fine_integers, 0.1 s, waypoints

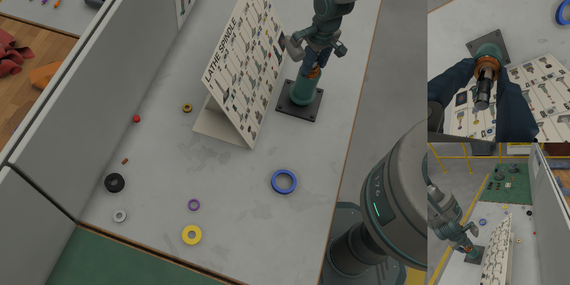R 320 -397 191, 6 6 -100, 84 54 8, 45. Base. Camera 591 341 1116, 0 -46 -89, -100 -2 1
31962,-39667,19074,14964,27332,1196,4477,0,0,0

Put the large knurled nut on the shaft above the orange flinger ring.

32096,-41753,19023,24941,18139,653,3602,-23,18,0
